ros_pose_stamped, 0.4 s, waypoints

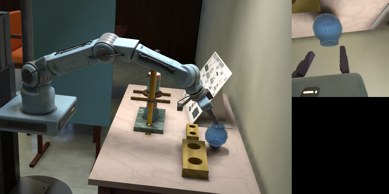R 829 -148 144, 58 13 -81, -21 98 1, 71. Camera 671 -1547 702, -7 94 -35, 99 10 7
pose: {position: {x: 0.8294, y: -0.1477, z: 0.1440}, orientation: {x: -0.101, y: 0.945, z: 0.037, w: 0.309}}
gripper: {position: 0.0714}

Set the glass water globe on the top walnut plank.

pose: {position: {x: 0.8534, y: -0.1468, z: 0.1121}, orientation: {x: -0.101, y: 0.945, z: 0.037, w: 0.309}}
